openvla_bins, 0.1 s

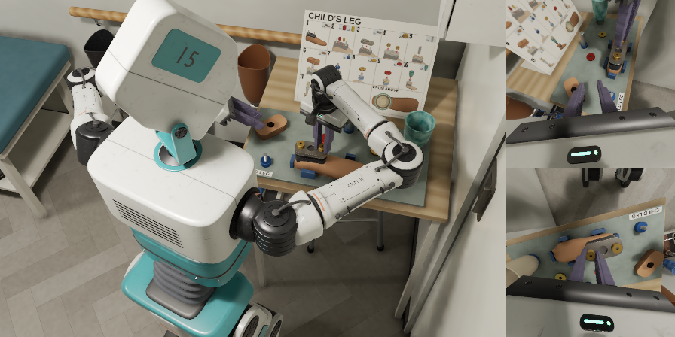R 200 -65 1490, 7 60 80, -78 -46 42, 21. L 15 -143 1536, 74 31 59, 16 78 -60, 32. Base. Camera 1285, -7 -60 -80

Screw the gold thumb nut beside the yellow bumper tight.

128 128 128 131 153 161 32 128 128 128 128 128 128 63 128 128 128
